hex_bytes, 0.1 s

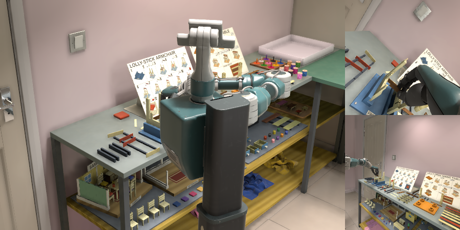R -17 899 1935, -14 95 27, -74 -28 62, 0, tips 14 42 124, 23 54 125, 6 53 125, -10 42 56, -22 42 51. Base. Camera 1037, 0 43 90, 100 -1 0

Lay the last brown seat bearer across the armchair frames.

8027F482C80482080CFFF800800800800800800800800800800800800800800800800800800
